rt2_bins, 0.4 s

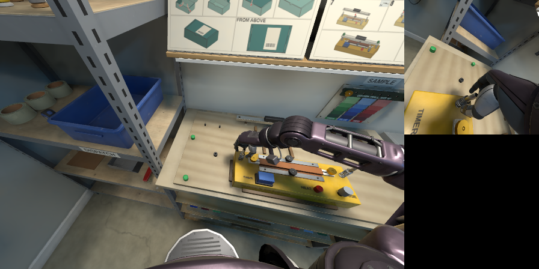R 399 -177 123, 0 0 -100, 71 71 0, 18, tips 12 18 104, 12 61 106, 5 36 58, -8 33 52, -19 34 47. Base. Camera 129 -9 546, 66 -4 -75, -7 -100 0

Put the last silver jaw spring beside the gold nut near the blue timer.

0 128 128 138 128 128 128 201 128 129 128 128 127 128 128 128 132 128 128 128 128 128 129 128 128 128
